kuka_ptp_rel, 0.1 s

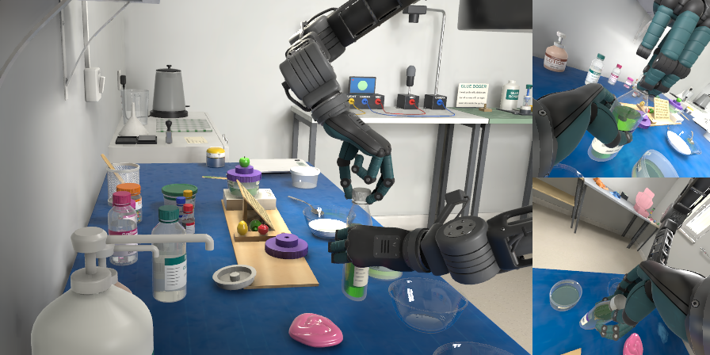R joints 52 21 -86 100 89 -74 -73, 288 46 183, 0 -1 -100, -83 56 0, 23, tips 14 24 124, 24 61 125, 6 61 125, -10 43 55. L joints -27 27 -25 101 114 -22 -44, 290 43 89, -4 -89 -46, -99 9 -10, 33, tips 17 -23 125, 21 -71 125, 3 -71 125, -12 -69 121. Torso joints 493. Base. Camera 584 889 433, -15 -96 -25, -99 14 3

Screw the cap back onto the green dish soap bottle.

R: PTP_REL {A1 -1.40, A2 2.37, A3 0.48, A4 3.09, A5 -4.49, A6 4.17, A7 8.75}
R: GRIP(7.8)
L: PTP_REL {A1 -0.13, A2 -0.32, A3 0.28, A4 -0.20, A5 0.15, A6 -0.35, A7 -0.65}
L: GRIP(18.0)
